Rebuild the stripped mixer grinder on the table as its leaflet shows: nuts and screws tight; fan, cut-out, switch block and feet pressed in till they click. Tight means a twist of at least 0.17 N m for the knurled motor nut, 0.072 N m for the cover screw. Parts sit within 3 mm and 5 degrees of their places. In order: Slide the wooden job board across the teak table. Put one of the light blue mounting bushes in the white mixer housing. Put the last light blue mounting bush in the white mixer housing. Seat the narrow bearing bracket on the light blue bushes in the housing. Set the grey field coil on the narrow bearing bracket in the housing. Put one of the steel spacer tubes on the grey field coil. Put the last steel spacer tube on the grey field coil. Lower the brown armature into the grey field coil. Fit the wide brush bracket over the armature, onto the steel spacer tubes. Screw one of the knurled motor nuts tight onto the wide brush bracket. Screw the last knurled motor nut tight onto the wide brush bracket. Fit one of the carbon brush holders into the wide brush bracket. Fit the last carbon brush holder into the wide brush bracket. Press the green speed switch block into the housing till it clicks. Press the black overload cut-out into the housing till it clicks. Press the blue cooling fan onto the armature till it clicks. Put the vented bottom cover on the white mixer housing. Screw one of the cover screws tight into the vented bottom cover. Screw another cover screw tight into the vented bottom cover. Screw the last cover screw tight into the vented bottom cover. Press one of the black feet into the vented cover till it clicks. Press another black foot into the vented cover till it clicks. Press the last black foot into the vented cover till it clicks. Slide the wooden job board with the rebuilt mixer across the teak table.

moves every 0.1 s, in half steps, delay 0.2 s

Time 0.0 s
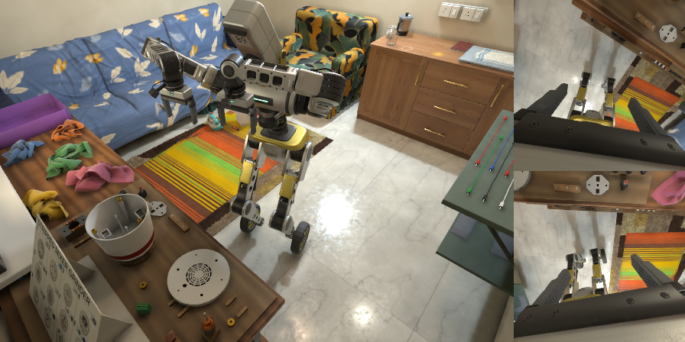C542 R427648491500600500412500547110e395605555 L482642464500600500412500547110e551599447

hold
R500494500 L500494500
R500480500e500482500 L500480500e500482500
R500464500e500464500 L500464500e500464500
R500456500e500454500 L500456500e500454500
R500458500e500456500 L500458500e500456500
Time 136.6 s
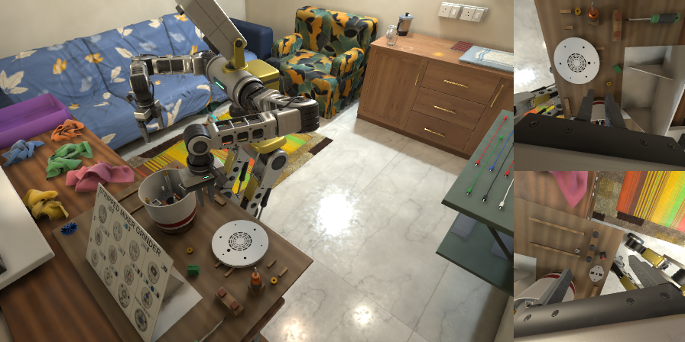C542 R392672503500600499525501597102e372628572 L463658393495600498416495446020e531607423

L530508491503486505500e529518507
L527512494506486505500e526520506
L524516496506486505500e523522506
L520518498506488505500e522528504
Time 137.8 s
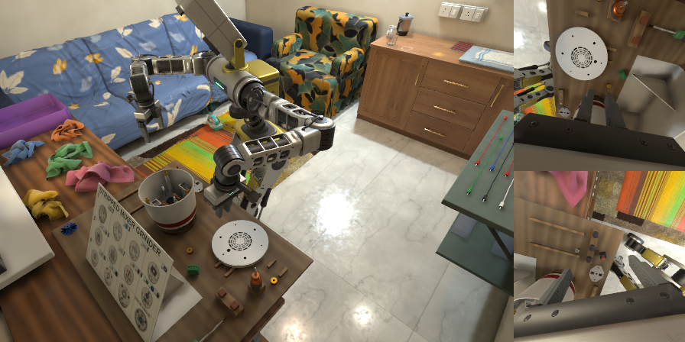C542 R392672503500600499525501597102e372628572 L471668392481598510431494428020e542622425

L471514518505502504500e488526489
L466512518506504505500e482522488
L462510519506508505500e477520487
L458506519506512505500e473520485
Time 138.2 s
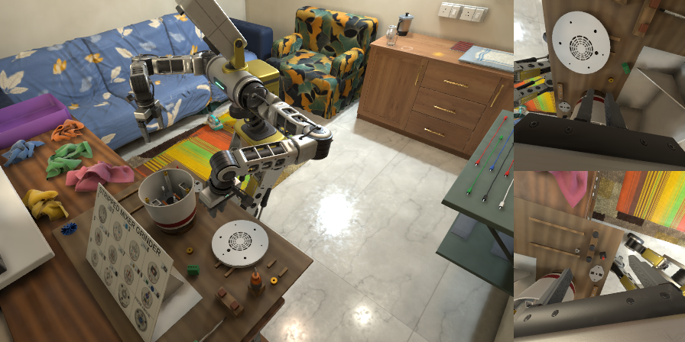C542 R392672503500600499525501597102e372628572 L465671396478596515431495428020e540628423

L454502522503514505500e469518483
L454500522503516505500
L459496521501518502500
L463496520498518501500e465510485
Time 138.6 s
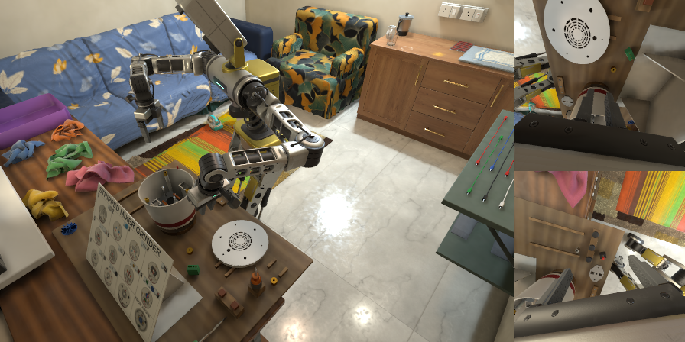C542 R392672503500600499525501597102e372627572 L455672401475594522424495435020e533634419

L466496518496518498500
L472494516495518496500
L477494513494518495500e473490489
L482492510492516496500
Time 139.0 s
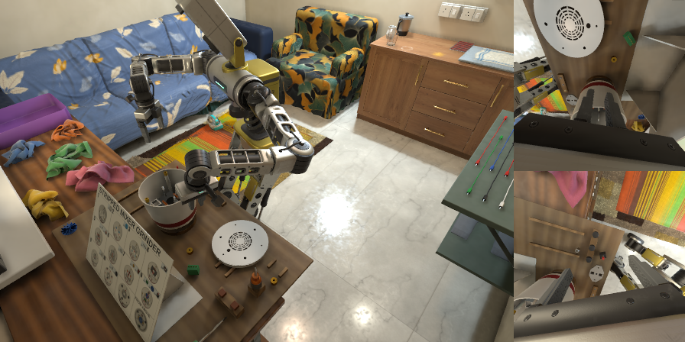C542 R392672503500600499525501597102e372627572 L448671404479595523417495445020e527636417

L486488507489514495500
L489490505491514494500
L493488500491512494500
L496486498490510492500
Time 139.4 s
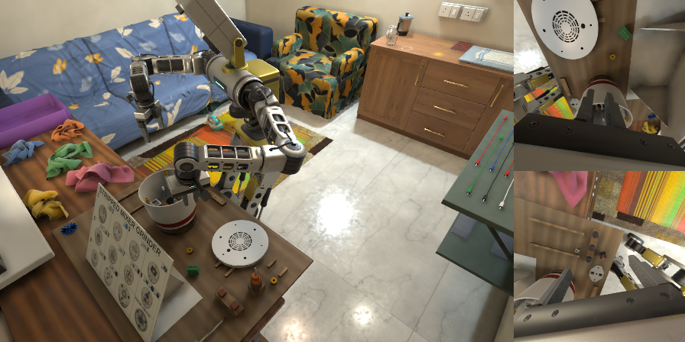C542 R392672503500600499525501597102e372627572 L445670406485597519411495456020e521635415

L498486497490510492500
L499484496490508492500
L503486493491506494500
L504486492491506494500
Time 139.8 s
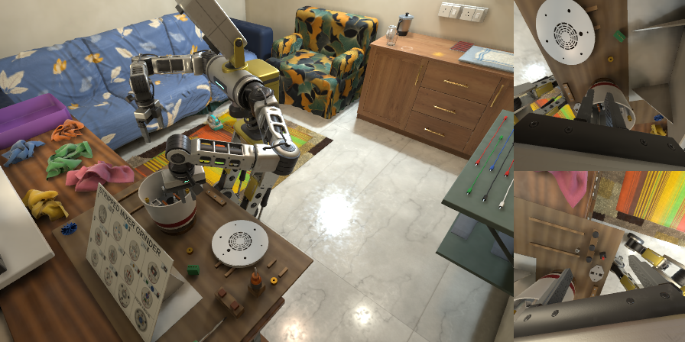C542 R392672503500600499525501597102e372627572 L444666406493599512407497464020e515634414

L506486491491504494500
L506486491492502496500
L506488491492502496500
L504488492492502496500
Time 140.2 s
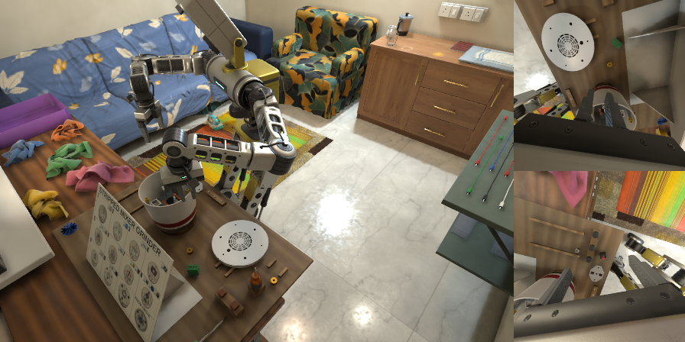C542 R392672503500600499525501597102e372627572 L445663404496600506406499467020e514634414

L505490494495502496500
L505492494496502498500
L505494494496500498500
Re499500498 L503496498e529390514
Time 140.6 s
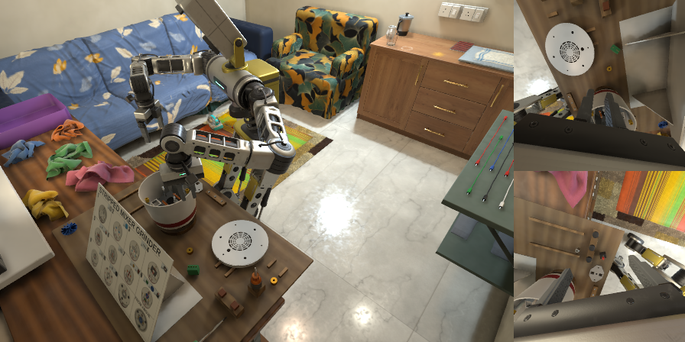C542 R392672503500600499525501597102e372627572 L446661403499600502405500468020e513633414

L502498499e533322531
L507498495500498500500
hold
hold
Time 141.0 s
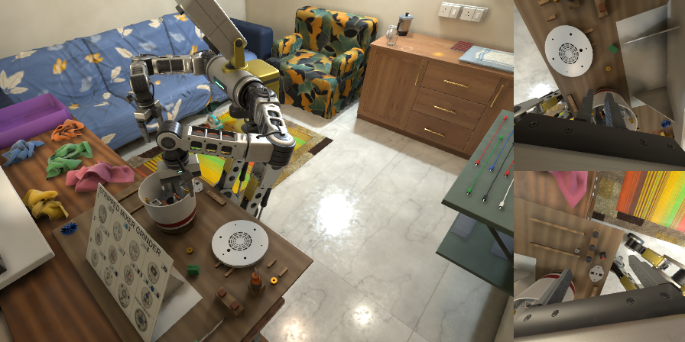C542 R392672503500600499525501597102e372628572 L443661404501600499404501473020e512622414

hold
R509494516 L503500508e507478507
R518488534 L474502540500498500504e482496498
R525480551 L452500567e463486499
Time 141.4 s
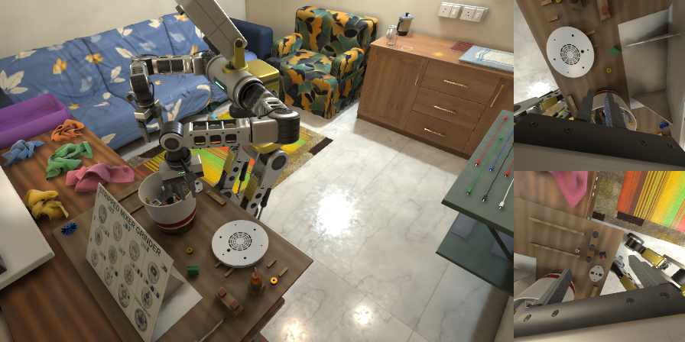C542 R392671503500600499525501597102e372628572 L446660402500600500405500468020e516611417

R531476563 L440498582e451474502
R535472568 L437500589e441468506
R535474568502500499500 L437500589501500502505e436470510
R531478559 L437500589e433470515
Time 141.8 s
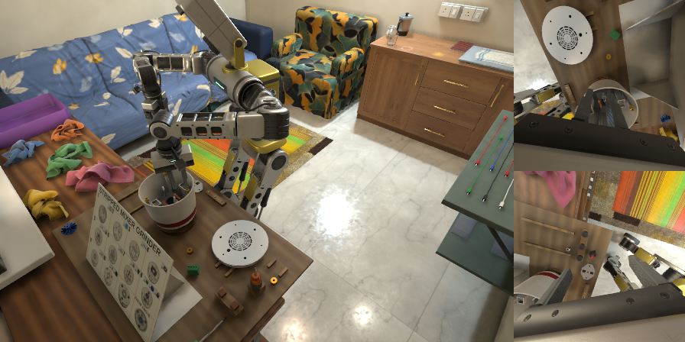C542 R398667515499600499525501597102e372626580 L436660417500600500405500468024e509607417

R526482548 L436500587e428472518
R519486535 L436504587e423474522
R514490524 L436508587501500502504e423478526
R506496513 L438522583
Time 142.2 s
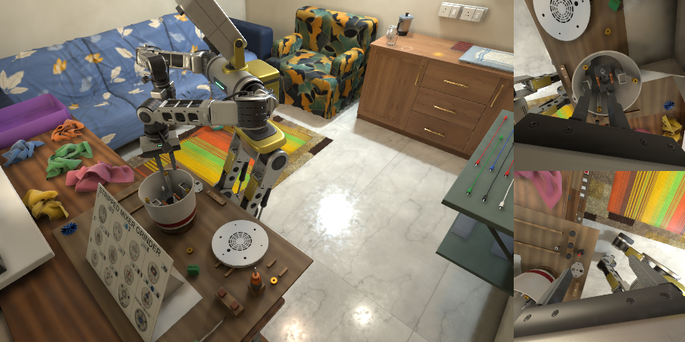C542 R404662527500600500525501597102e372624589 L422660436500600500405500468029e495601420

L443540580
R500500500 L449560571
L454574561
L462586550e434526524
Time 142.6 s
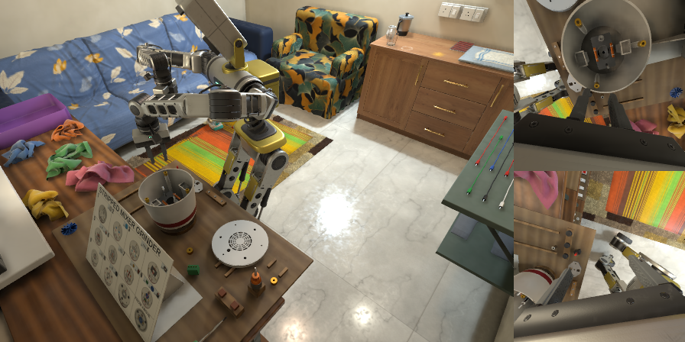C542 R406662529500600500525500597102e373623591 L409667454500600500405500468033e477598426

L467592544501500502503e438534523
L471596542e441540524
L471596539
L471596539
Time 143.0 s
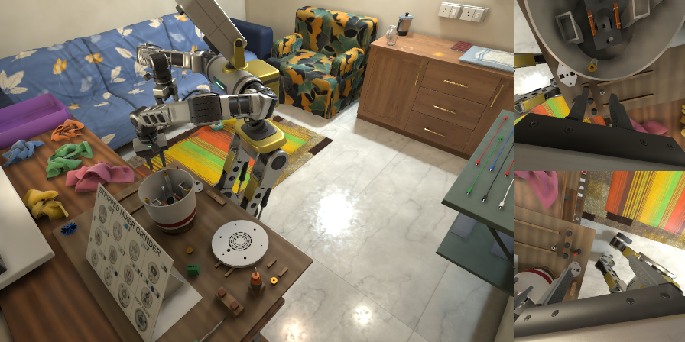C542 R406662529500600500525500597102e372623591 L401685465500600500405500468036e463604432

L471594539
L475582534
L481568525
L489550515
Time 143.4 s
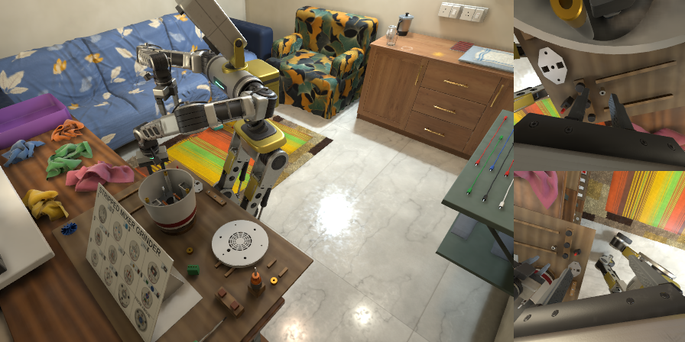C542 R406662529500600500525500597102e372623591 L395705473500600501405500468036e450615438

L495536506
L497518502
L500506500
hold
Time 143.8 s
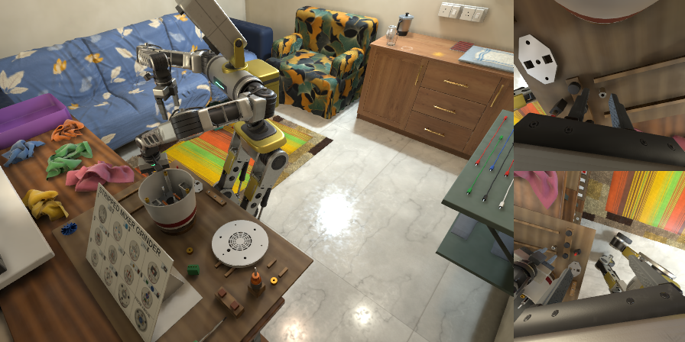C542 R406662529500600500525500597102e372623591 L393715476499600500405499468036e445623442

hold
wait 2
L490504507500504500500
L481510511499506498500
L484522511499506498500
